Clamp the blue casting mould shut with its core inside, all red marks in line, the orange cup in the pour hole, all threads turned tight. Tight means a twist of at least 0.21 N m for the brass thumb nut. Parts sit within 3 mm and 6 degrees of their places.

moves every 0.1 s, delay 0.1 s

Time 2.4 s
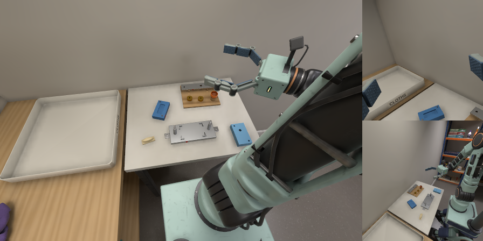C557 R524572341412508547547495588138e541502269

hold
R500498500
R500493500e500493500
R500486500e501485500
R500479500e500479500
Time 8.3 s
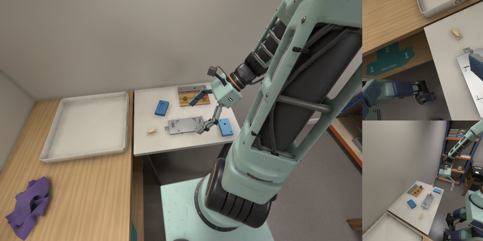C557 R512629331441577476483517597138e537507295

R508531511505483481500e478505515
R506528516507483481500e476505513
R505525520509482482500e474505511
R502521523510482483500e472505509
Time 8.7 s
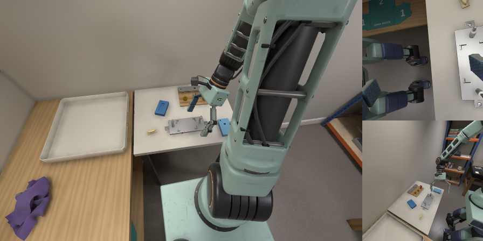C557 R515641336468590471466517592138e530509300

R499519527511482484500e471505507
R494515530512482486500e470505505
R490512532513481488500e470505502
R485509533513481489500e470505500
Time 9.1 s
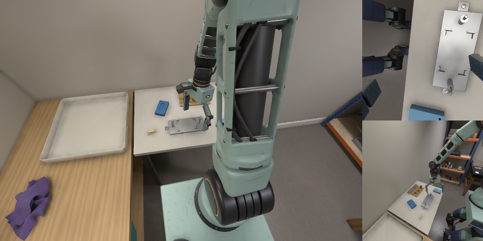C557 R513650349498599483442513581138e515513304

R480506533514482490500e470506497
R476503531513482492500e471505495
R473501529513482494500e472505494
R470500528512483495500
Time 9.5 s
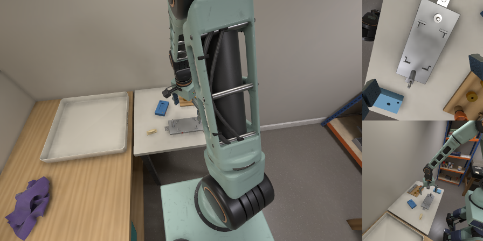C557 R505652361512599501426508566138e505515304

R468499524511485496500
R467498521511485497500
R467497517510486497500
R469497514509487498500
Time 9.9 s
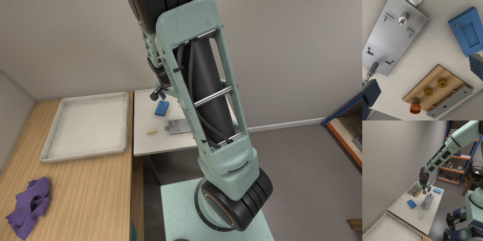C557 R490652372515596524411503545138e493518300

R470496512507488499500
R474496509506490499500
R477497507506492500500
R481498505504493500500
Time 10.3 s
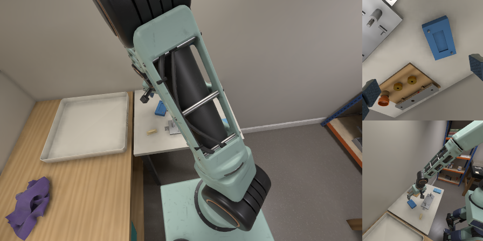C557 R477650377512593535405501530138e487519296

R486498503503495500500
R490499502502497500500
R495499501501498500500
hold
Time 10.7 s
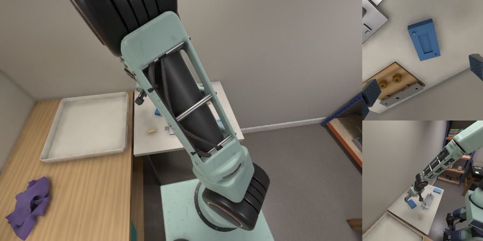C557 R472650378510591540403500524138e485519295

hold
hold
R499509500500500500460
R498518500500500500460
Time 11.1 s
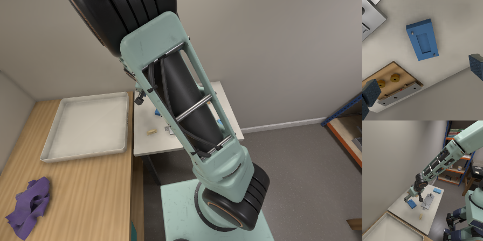C557 R471649378510591540403500523138e485519295

R495530501500499500460
R494536502500498500460
R496535504500499500465
R498529506
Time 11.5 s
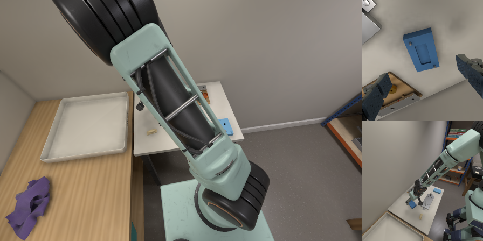C557 R470661378509591540402501522101e478526300

R500524507
R501521508
R502516507
R502511505
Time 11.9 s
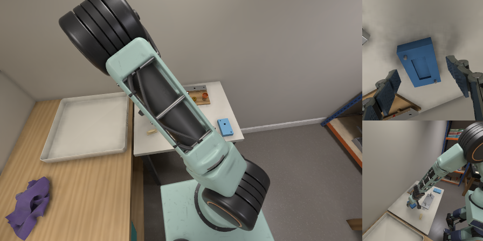C557 R470673381509591540402500522080e473536306

R501506503
hold
hold
hold
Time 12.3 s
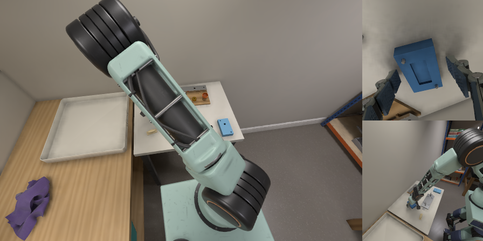C557 R470676383509591540402500522080e472538308

R500499500500499500460
R500499500500500500460
R500500500500500500460
hold
hold
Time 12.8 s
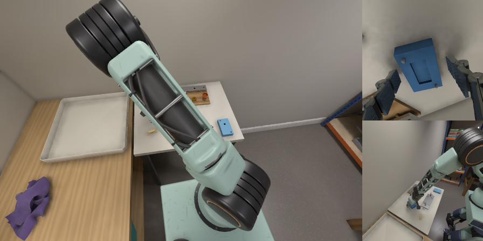C557 R470675383509591540402500521080e472537307

R500500500500500500460
R500500500500500500460
R500500500500500500460
R500500500500500500490
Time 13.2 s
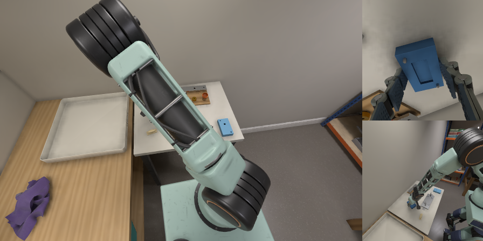C557 R470676383509591540402500521055e472537308

R500500500500500500490
R500495500500500500490
R500487500
R500475499
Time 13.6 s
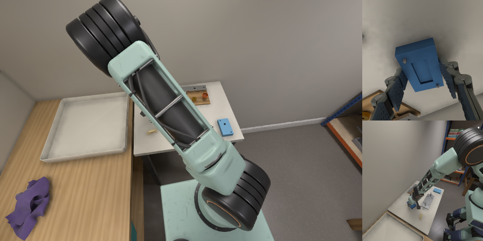C557 R470674383509591540402500521055e474535307

R501464499500501500500
R506458495500507500500
R516459487500516500500
R525470478500526500500
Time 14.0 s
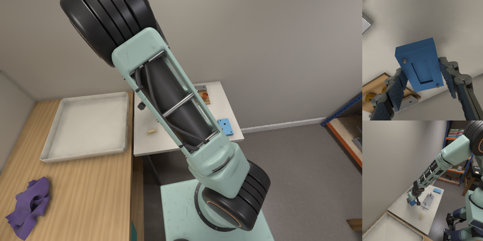C557 R472659381511591539404500528055e480525299

R532483472500534499500
R535494470500538498500
R536497470500539498500
R537497469500539499500
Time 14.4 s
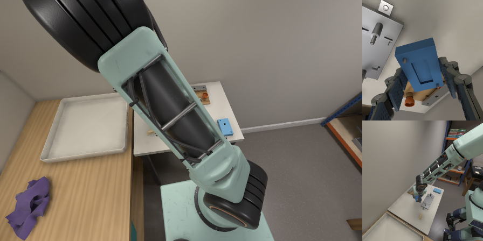C557 R486652370530591528429501571055e476523290

R536496469500538499500
R530501473499533499500
R522511479499525500500
R514520488500515500500
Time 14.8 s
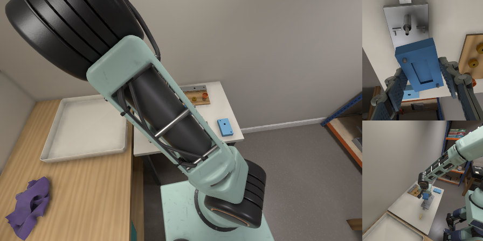C557 R499651359540591511470501595055e475524290

R507526495500507499500
R501526500
R499522501
R500513500
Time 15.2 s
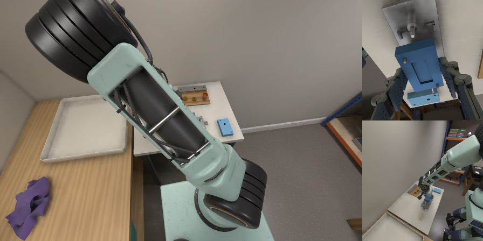C557 R503663356542591505484502599055e470532296

R500505500
hold
hold
hold
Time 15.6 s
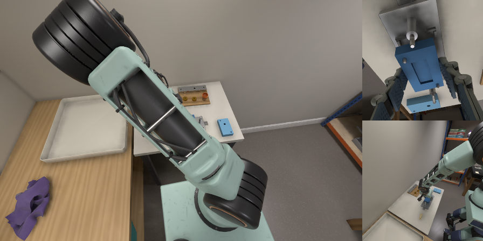C557 R503665356541591505484502599055e470532297

R500506501
R501512502
R501513502500500499500
R500510502
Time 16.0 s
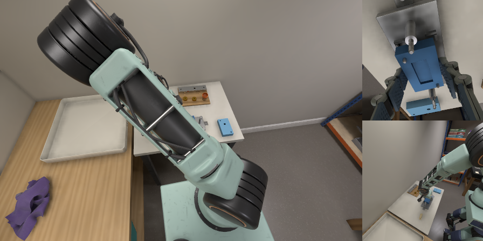C557 R503669356542591505484502599055e468535299

R500509501
R500508500
hold
hold
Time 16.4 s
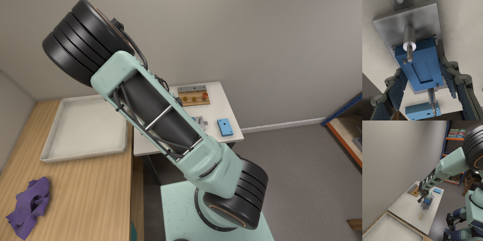C557 R503672357541591505484502599056e468537301

hold
R499503500
R499502500
R499499500
R499494500
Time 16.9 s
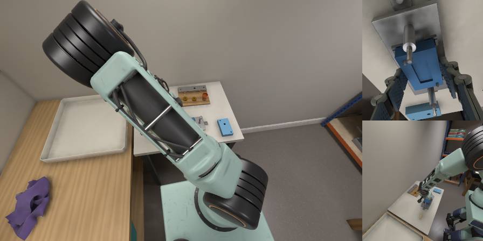C557 R503671356542591505484502599055e467537300

R500490500
R500490500
R500494500
hold
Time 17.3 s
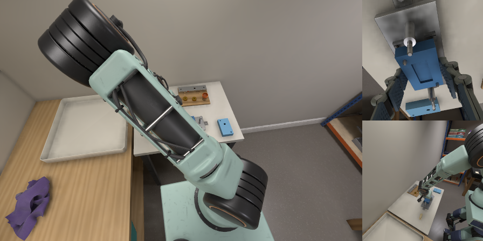C557 R503668356542591505484502599055e468535299

hold
R502501500501500497500
R502503500501500495500
R501506500501500496500
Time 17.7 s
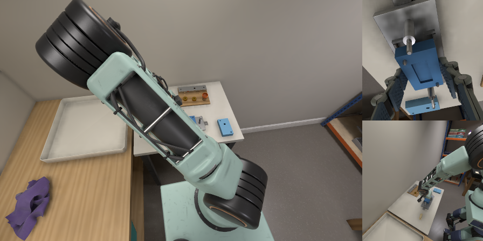C557 R503669356545589506484502599055e466537298

R501507500501500497500
R501508500
R500507500
R500504500
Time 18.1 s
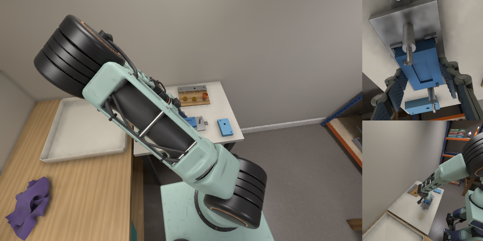C557 R504672356548588506484502599055e463541298

R500501500
hold
hold
R500500500500500500517
hold
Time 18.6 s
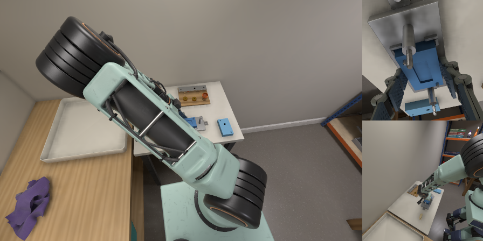C557 R504672356547588506484502599056e463541299

hold
hold
hold
hold
R499491500
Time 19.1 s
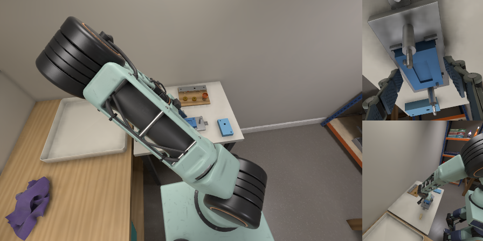C557 R504672356548588506484501599073e463541299

R498479500e510484493
R495466499500500502500e517472487
R491459497501499506464
R475465494504495516500
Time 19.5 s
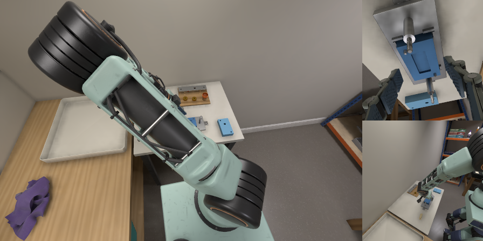C557 R502661356545589507483501599073e470529293

R459480491506491525500
R449494490505490527500
R446505490502490524500
R447514490496491516500
